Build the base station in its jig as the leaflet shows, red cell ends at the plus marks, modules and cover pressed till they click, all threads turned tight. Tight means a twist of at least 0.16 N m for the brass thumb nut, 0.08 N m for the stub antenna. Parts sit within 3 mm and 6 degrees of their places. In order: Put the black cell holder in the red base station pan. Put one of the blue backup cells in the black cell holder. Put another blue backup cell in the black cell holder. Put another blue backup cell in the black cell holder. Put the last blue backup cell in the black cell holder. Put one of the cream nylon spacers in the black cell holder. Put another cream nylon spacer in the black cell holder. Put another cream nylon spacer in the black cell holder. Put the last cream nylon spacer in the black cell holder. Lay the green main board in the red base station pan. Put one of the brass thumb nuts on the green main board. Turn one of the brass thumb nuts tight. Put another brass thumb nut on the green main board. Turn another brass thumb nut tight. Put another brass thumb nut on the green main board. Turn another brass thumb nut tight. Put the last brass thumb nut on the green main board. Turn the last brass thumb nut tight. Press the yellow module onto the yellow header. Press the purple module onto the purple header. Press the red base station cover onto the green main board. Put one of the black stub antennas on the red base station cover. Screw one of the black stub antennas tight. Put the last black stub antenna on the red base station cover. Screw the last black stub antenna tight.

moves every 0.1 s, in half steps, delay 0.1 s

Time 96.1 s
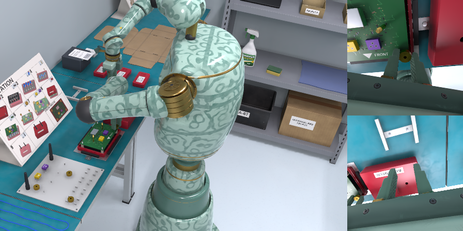C538 R453776661499600502530498595032e496686706 L465797603500600499576500565022e448724535

L498502499500604500500
L498502499500586500500
L498502499500566500500
L498502499500546500500
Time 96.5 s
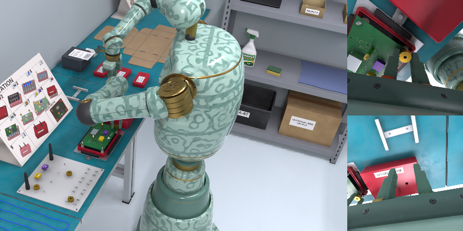C538 R453776661499600502530498595032e496686706 L465797603500600499600500498022e448725535

L498502499500524500500
L498502499500508500500
hold
hold
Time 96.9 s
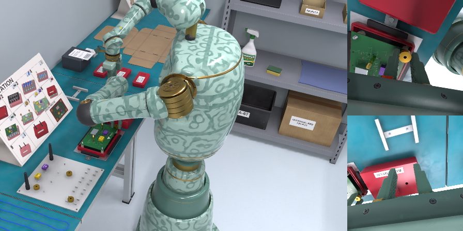C538 R453776661499600502530498595032e496686706 L465797603500600499598500483022e448725535

L498502499500500500510
hold
hold
hold
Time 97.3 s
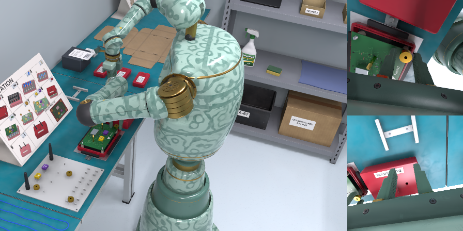C538 R453776661500600502530498595032e496686706 L464797603500600499598500483032e448725534

L503500500500482500500
L501500498500452500500
L500498500500424500500
L500498500500400500500
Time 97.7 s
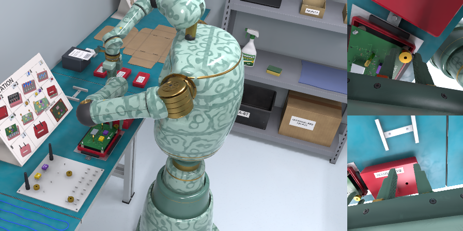C538 R453776661500600502530498595032e496686706 L465797603500600499600500507032e448724535

L502498501500386500500
L503498500500386500500
L501498498500384500500
L500500500500384500500
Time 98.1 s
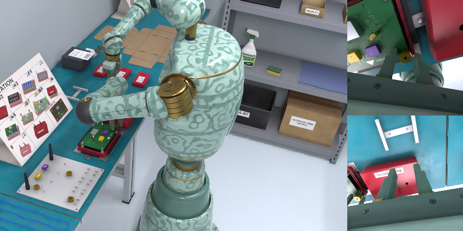C538 R453776661500600502530498595032e496686706 L465797603500600500560500580032e447722535

L500500500500384500500
L500498500500384500500
L501498498498382499500
L503498500498386499500
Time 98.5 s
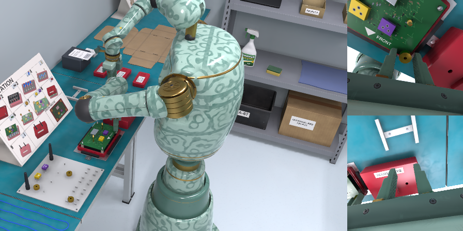C538 R453776661500600502530498595032e496686706 L464797603500600500474500597032e447721536

L502498501500384500500e499498504
L500500500500384500500
L501500498498382499500
L501498498498384499500
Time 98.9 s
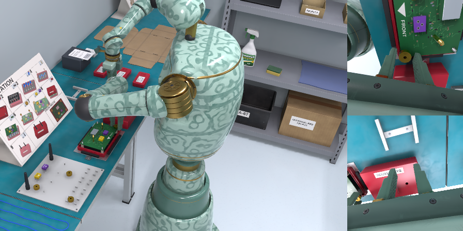C538 R453776661500600502530498595032e496686706 L465797603500600500408500540032e446719536

L500498500500384500500
L502498501500382500500
L503500500500384500500
L500500500500384500500
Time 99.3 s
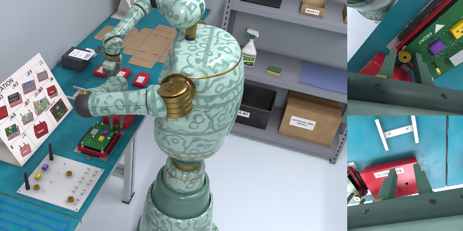C538 R453776661500600502530498595032e496686706 L465797603500600500412500453032e446717537

L500498500498384499500
L501498498498384499500
L501498498500394500500
L500498500500408500500
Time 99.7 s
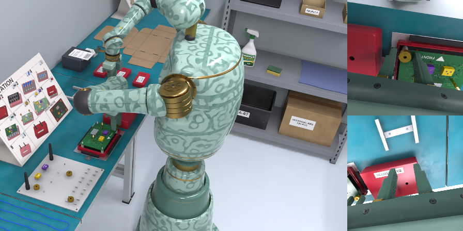C538 R453776661500600502530498595032e496686706 L465797603500600499481499402032e445714538

L502500501500426500500e502500501
L502500501500446500500
L501500498500466500500
hold
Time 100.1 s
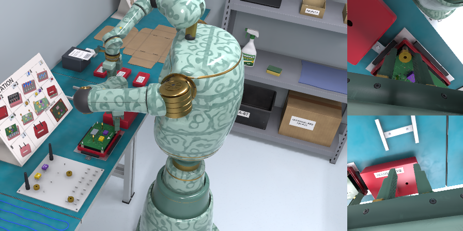C538 R453776661499600502530498595032e496686706 L465797603500600499528499404032e446714539

L500498500500498500479
hold
hold
hold
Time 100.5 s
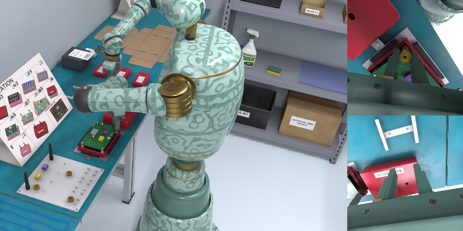C538 R453776661500600502530498595032e496686706 L465797603500600499534499406021e445714539

L501500498500518500500
L501500498500548500500
L501500498500578500500
L501500498500600500500
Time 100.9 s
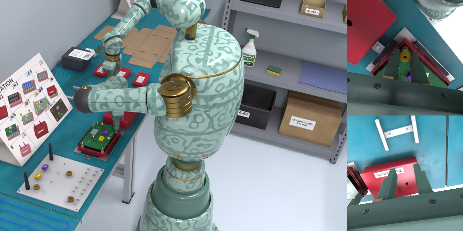C538 R453776661500600502530498595032e496686706 L465797603500600499509499400021e446715538

L501500498500612500500
L500500500500616500500
L500500500500614500500
L500500500500616500500
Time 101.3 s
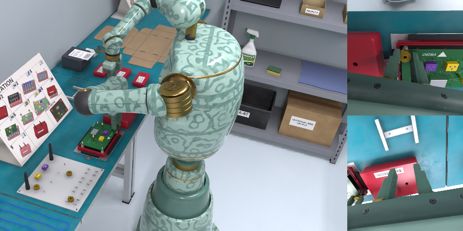C538 R453776661499600502530498595032e496686706 L465797603500600499439499421020e446716538

L500500500500616500500
L501500498500616500500
L500500497501614498500
L498500499501614498500
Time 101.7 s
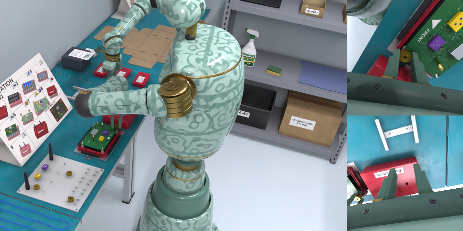C538 R453776661500600502530498595032e496686706 L465797603500600499400500509020e446718537

L498500499500616500500
L498500499500618500500
L498500499500616500500
L498500499502616501500
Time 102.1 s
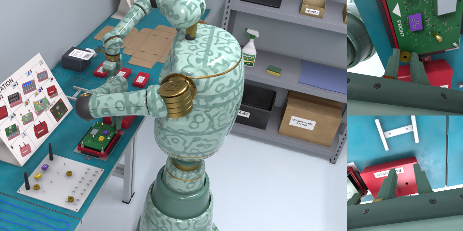C538 R453776661499600502530498595032e496686706 L465797603500600499445501583020e447720536

L498500499502616501500
L498500499500618500500e504514495
L498500499500616500500
L498500499500616500500
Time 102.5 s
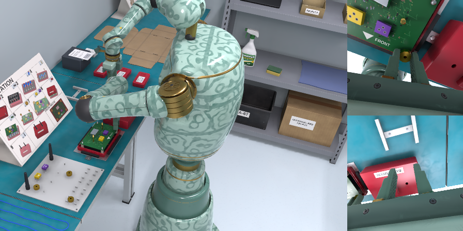C538 R453776661499600502530498595032e496686706 L465797603500600499531501595020e448723535

L498500499500616500500
L498500499500616500500
L498500499500608500500
L498500499500594500500
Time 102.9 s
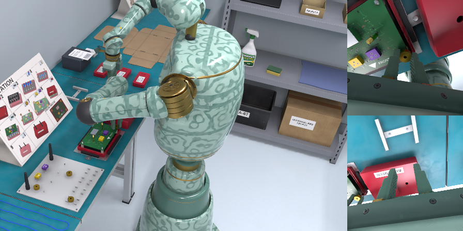C538 R453776661499600502530498595032e496686706 L465797603500600499593500536020e448724535

L498500499501574498500
L498500499501554498500
L498500499500534500500
hold
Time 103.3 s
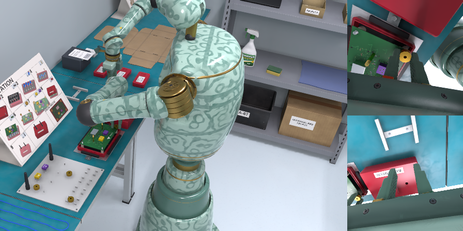C538 R453776661499600502530498595032e496686706 L465797603500600499599500486020e448725534

hold
hold
L498500499500500500511
hold
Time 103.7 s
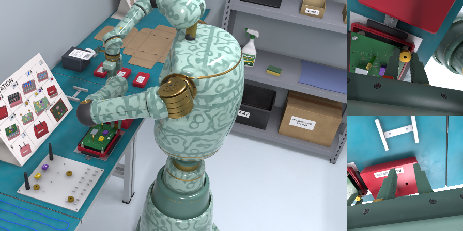C538 R453776661499600502530498595032e496686706 L465797603500600499598500482031e448725534

hold
L503500500
L503500500500482500500
L503500500500452500500
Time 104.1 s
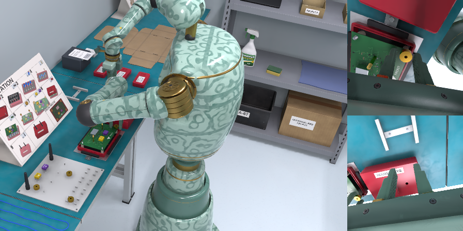C538 R453776661500600502530498595032e496686706 L465797603500600499599500487031e448725534

L500498500500422500500
L500498500500398500500
L502498501500386500500
L502498501499384502500
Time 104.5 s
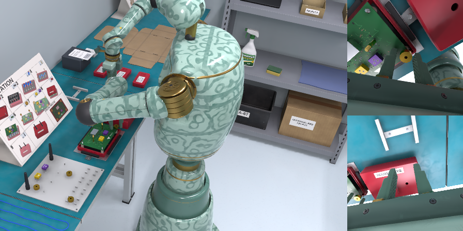C538 R453776661500600502530498595032e496686706 L465797603501600500582500557031e448723535

L501500498499386502500
L501500498500386500500
L500498500500384500500
L500498500500382500500
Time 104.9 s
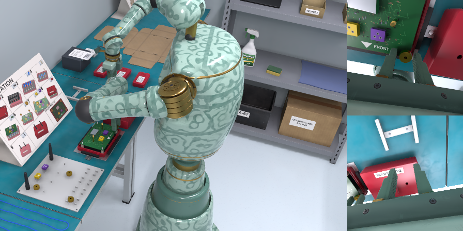C538 R453776661500600502530498595032e496686706 L465797603500600499507501600031e447721535

L502500501500384500500e499498502
L503500500500384500500
L501498498500382500500
L500498500500384500500
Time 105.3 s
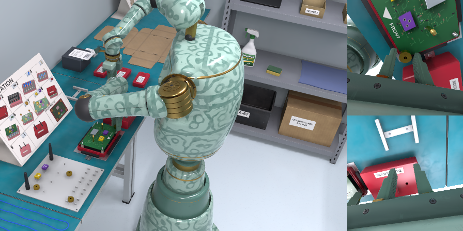C538 R453776661500600502530498595032e496686706 L465797603500600500426500568031e447720536

L500500500498386499500
L500500500498386499500
L503498500500384500500
L503498500500382500500
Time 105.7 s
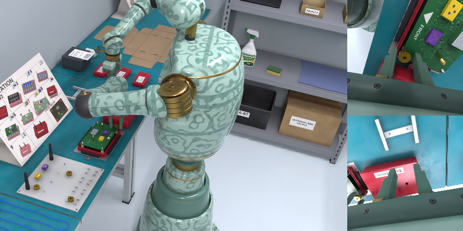C538 R453776661500600502530498595032e496686706 L465797603500600499401500485031e446718537

L500498500500384500500
L500500500500386500500
L501500498500384500500e500498500
L501498498500384500500
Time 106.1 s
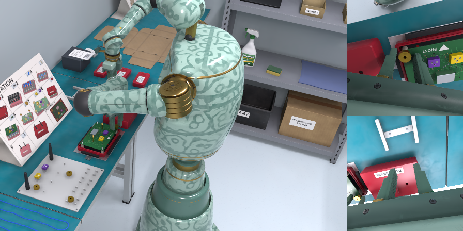C538 R453776661500600502530498595032e496686706 L465797603500600499449499414031e446716538

L502498501500390500500
L502500501500406500500
L500500500500426500500
L501498498500446500500
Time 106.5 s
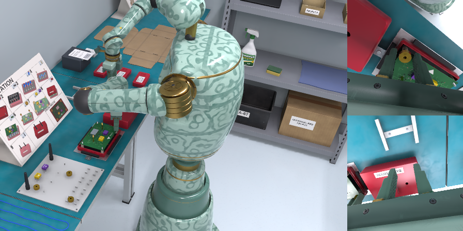C538 R453776661500600502530498595032e496686706 L465797603500600499520499402031e446715539

L501498498500468500500
L500498500500486500500
L500500500500496500480
hold
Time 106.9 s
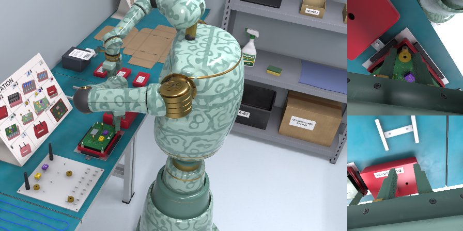C538 R453776661500600502530498595032e496686706 L464797603500600499535499406022e445714539

hold
hold
L501500498500518500500
L501500498500548500500
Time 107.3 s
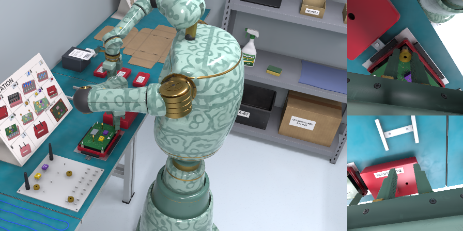C538 R453776661500600502530498595032e496686706 L465797603500600499529499404022e445714539

L501500498500578500500
L501500498500600500500
L500500500500612500500
L500500500500616500500
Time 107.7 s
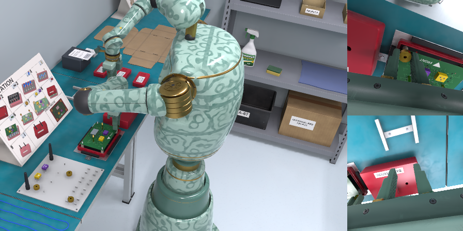C538 R453776661500600502530498595032e496686706 L465797603500600499459499409022e446716538

L500500500500616500500
L500500500501616498500
L500500500501618498500
L501500498500616500500
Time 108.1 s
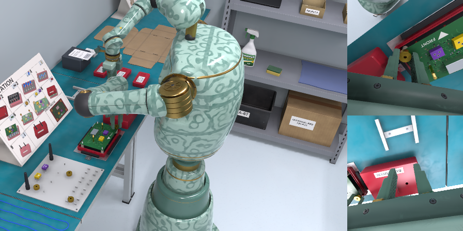C538 R453776661499600502530498595032e496686706 L465797603500600499406500465022e446717537

L501500498500616500500
L498500499500616500500
L498500499500616500500
L498500499500616500500
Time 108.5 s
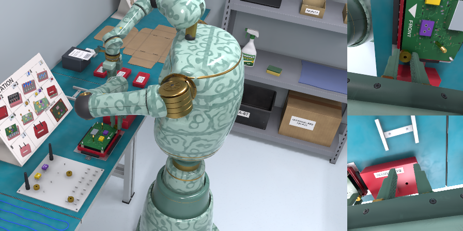C538 R453776661499600502530498595032e496686706 L465797603500600499420500560022e447719537

L498500499500618500500
L498500499500616500500e505516494
L498500499500618500500
L498500499500616500500
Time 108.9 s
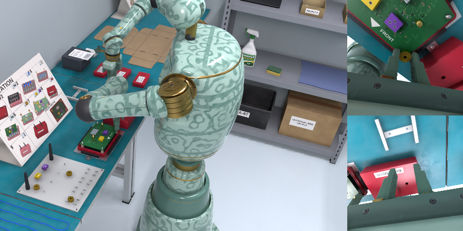C538 R453776661499600502530498595032e496686706 L465797603500600499498501600022e447722535

L498500499500614500500
L498500499500618500500
L498500499502618501500
L498500499503618500500
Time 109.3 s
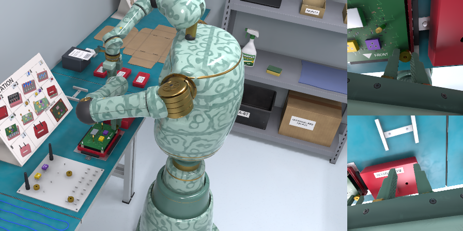C538 R453776661499600502530498595032e496686706 L465797603500600499576501565021e448724535

L498500499500610500500
L498500499500592500500
L498500499500574500500
L498500499500556500500
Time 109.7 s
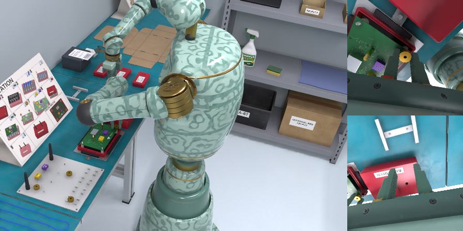C538 R453776661499600502530498595032e496686706 L465797603500600499600500498021e448725534

L498500499500534500500
hold
L498500499500502500500
hold
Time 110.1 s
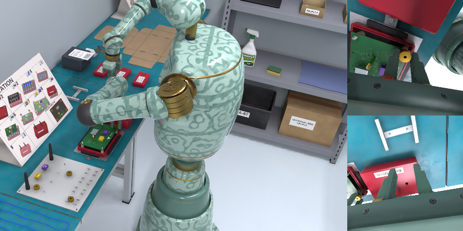C538 R453776661499600502530498595032e496686706 L465797603500600499598500482021e448725534

hold
L498500499500498500510
hold
hold
L503500500500500500500
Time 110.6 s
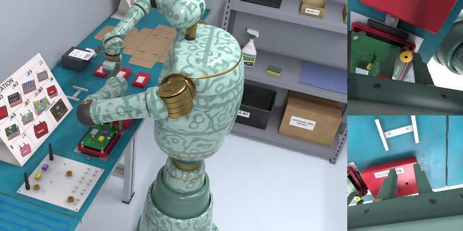C538 R453776661500600502530498595032e496686706 L464797603500600499599500483031e448725534

L503500500500484500500
L503500500500452500500
L500498500500422500500
L500498500500400500500
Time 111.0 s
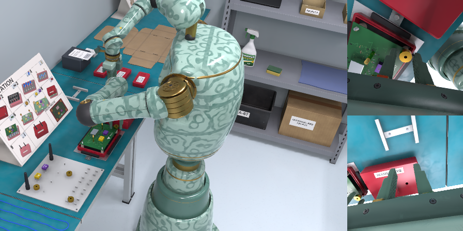C538 R453776661500600502530498595032e496686706 L465797603500600499599500517031e448724534

L502500501500388500500
L502500501500384500500
L500498500500384500500
L501498498500386500500
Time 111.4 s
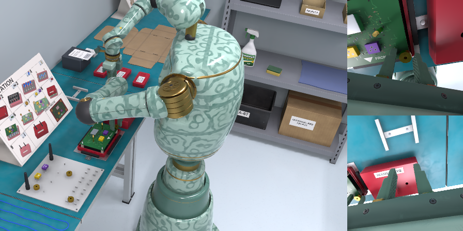C538 R453776661500600502530498595032e496686706 L464797603500600500559500581031e448723535

L503498500500384500500
L502498501498382499500
L500500500498384499500
L501500498499386502500e499498502
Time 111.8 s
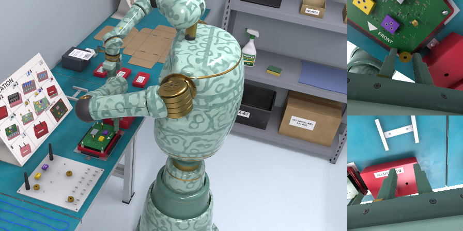C538 R453776661500600502530498595032e496686706 L465797603500600500474500597031e447721536

L501498498499384502500
L502498501500384500500
L502500501500382500500
L501500498500384500500
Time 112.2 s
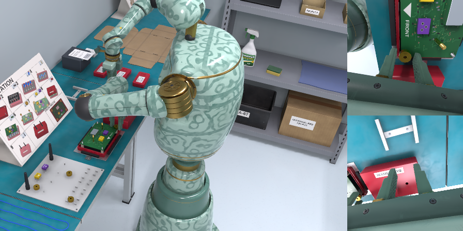C538 R453776661500600502530498595032e496686706 L465797603500600499404500529031e447720537

L500498497500386500500
L500498500500386500500
L502500501500384500500
L502500501500384500500
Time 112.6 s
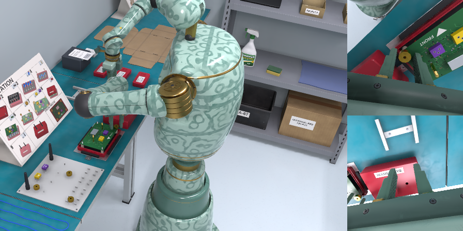C538 R453776661500600502530498595032e496686706 L465797603500600499418499443031e446717538

L501498498501384498500
L501498498501384498500
L500500500500392500500
L500500500500406500500
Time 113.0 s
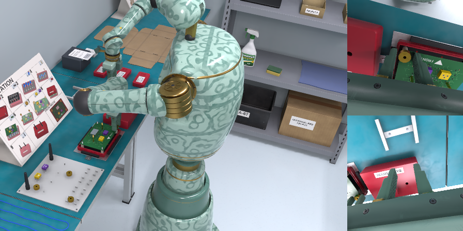C538 R453776661500600502530498595032e496686706 L465797603500600500490500401031e446715538

L500498500500424500500
L500498500500444500500
L503498500500468500500
L503500500500488500500
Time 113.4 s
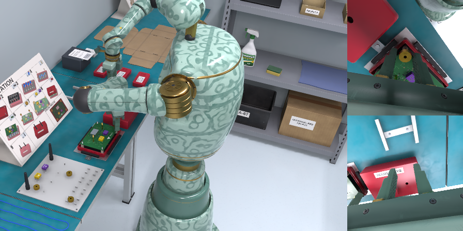C538 R453776661500600502530498595032e496686706 L465797603500600500533500406031e445714539

L500500500500498500480
hold
hold
hold
L501498498500518500500
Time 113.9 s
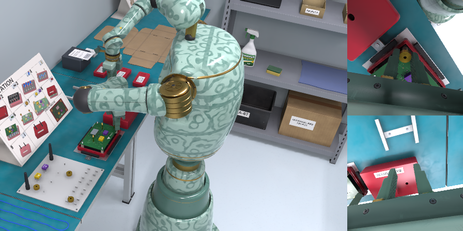C538 R453776661500600502530498595032e496686706 L465797603500600500534500406022e445714539

L501498498500548500500e502510494
L500498500500576500500
L500500500500600500500
L500500500500614500500
